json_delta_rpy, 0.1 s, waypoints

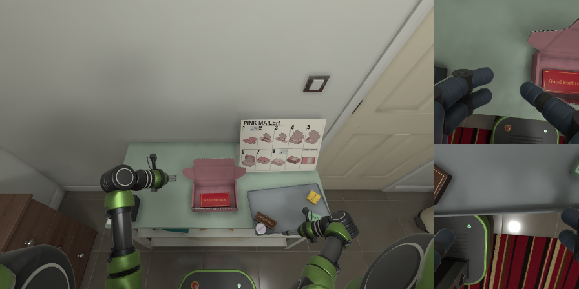R 347 -358 59, 16 6 -99, 15 -99 -4, 103, tips 0 -60 145, 12 60 147, -12 59 147. L 489 209 297, 44 1 -90, 2 -100 0, 26, tips 0 22 145, 12 -21 146, -12 -21 147. Base. Head 0 54. Camera 135 -1 1044, 57 0 -82, 0 -100 0

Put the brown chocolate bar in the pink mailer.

{"right": {"position": {"x": -14.9, "y": -10.1, "z": 5.1}, "rotation": {"roll": -0.4, "pitch": -2.7, "yaw": -7.7}, "grip": 0.82, "thumb": {"thumb_x": 0.0, "thumb_y": 0.1, "thumb_z": 0.0}, "index": {"index_x": 0.0, "index_y": -0.4, "index_z": -0.5}, "middle": {"middle_x": 0.0, "middle_y": 0.6, "middle_z": -0.2}}, "left": {"position": {"x": 0.0, "y": 0.0, "z": -0.6}, "rotation": {"roll": 0.0, "pitch": 0.0, "yaw": -0.2}, "grip": 0.21, "thumb": {"thumb_x": 0.0, "thumb_y": 0.3, "thumb_z": -0.1}, "index": {"index_x": 0.0, "index_y": -0.8, "index_z": -0.2}, "middle": {"middle_x": 0.0, "middle_y": -0.3, "middle_z": -0.2}}, "base": {"forward": -0.4, "left": -0.1, "turn_left": 0.0}}
